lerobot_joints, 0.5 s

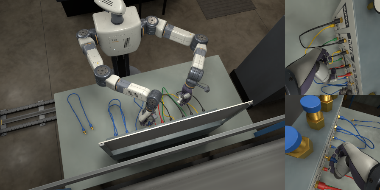R joints 100 -7 -94 44 -104 97 -25, 701 35 152, 41 31 -86, -7 -93 -37, 4, tips 18 32 107, 18 56 108, 7 46 62, -10 43 55, -22 42 50. L joints 87 54 -67 90 -88 80 -33, 645 234 203, 46 -78 -42, 1 -47 88, 15, tips 17 -26 106, 17 -68 108, 6 -44 75, -10 -40 66, -22 -39 59. Torso joints 652. Base. Camera 982 -120 1350, -37 13 -92, 27 96 2
{"right_j1.pos": 100.0, "right_j2.pos": -7.0, "right_j3.pos": -93.9, "right_j4.pos": 44.5, "right_j5.pos": -104.3, "right_j6.pos": 96.7, "right_j7.pos": -25.0, "right_grip.pos": 4, "right_thumb_x.pos": 18.1, "right_thumb_y.pos": 32.5, "right_thumb_z.pos": 106.5, "right_index_x.pos": 18.5, "right_index_y.pos": 56.2, "right_index_z.pos": 108.5, "right_middle_x.pos": 6.6, "right_middle_y.pos": 45.7, "right_middle_z.pos": 62.1, "right_ring_x.pos": -10.3, "right_ring_y.pos": 43.2, "right_ring_z.pos": 55.2, "right_little_x.pos": -22.0, "right_little_y.pos": 42.3, "right_little_z.pos": 50.1, "left_j1.pos": 86.5, "left_j2.pos": 53.7, "left_j3.pos": -67.4, "left_j4.pos": 89.7, "left_j5.pos": -88.1, "left_j6.pos": 80.2, "left_j7.pos": -32.9, "left_grip.pos": 15, "left_thumb_x.pos": 16.6, "left_thumb_y.pos": -25.9, "left_thumb_z.pos": 106.5, "left_index_x.pos": 17.3, "left_index_y.pos": -67.6, "left_index_z.pos": 107.8, "left_middle_x.pos": 5.8, "left_middle_y.pos": -43.8, "left_middle_z.pos": 74.6, "left_ring_x.pos": -9.6, "left_ring_y.pos": -40.1, "left_ring_z.pos": 65.6, "left_little_x.pos": -21.6, "left_little_y.pos": -39.3, "left_little_z.pos": 59.3, "t1.pos": 652.1, "forward.pos": 0.0, "left.pos": 0.0, "turn_left.pos": 0.0}

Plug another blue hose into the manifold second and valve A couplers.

{"right_j1.pos": 99.9, "right_j2.pos": -7.5, "right_j3.pos": -93.9, "right_j4.pos": 42.9, "right_j5.pos": -104.3, "right_j6.pos": 96.4, "right_j7.pos": -26.1, "right_grip.pos": 0, "right_thumb_x.pos": 18.8, "right_thumb_y.pos": 41.4, "right_thumb_z.pos": 100.7, "right_index_x.pos": 21.4, "right_index_y.pos": 41.2, "right_index_z.pos": 98.5, "right_middle_x.pos": 6.6, "right_middle_y.pos": 45.7, "right_middle_z.pos": 62.2, "right_ring_x.pos": -10.3, "right_ring_y.pos": 43.2, "right_ring_z.pos": 55.1, "right_little_x.pos": -22.2, "right_little_y.pos": 42.5, "right_little_z.pos": 49.9, "left_j1.pos": 86.6, "left_j2.pos": 53.6, "left_j3.pos": -67.5, "left_j4.pos": 89.6, "left_j5.pos": -88.1, "left_j6.pos": 80.2, "left_j7.pos": -32.9, "left_grip.pos": 16, "left_thumb_x.pos": 16.7, "left_thumb_y.pos": -25.9, "left_thumb_z.pos": 106.5, "left_index_x.pos": 16.7, "left_index_y.pos": -67.6, "left_index_z.pos": 107.7, "left_middle_x.pos": 5.7, "left_middle_y.pos": -43.9, "left_middle_z.pos": 74.9, "left_ring_x.pos": -9.6, "left_ring_y.pos": -40.1, "left_ring_z.pos": 65.3, "left_little_x.pos": -21.6, "left_little_y.pos": -39.3, "left_little_z.pos": 58.7, "t1.pos": 652.1, "forward.pos": 0.0, "left.pos": 0.1, "turn_left.pos": 0.0}
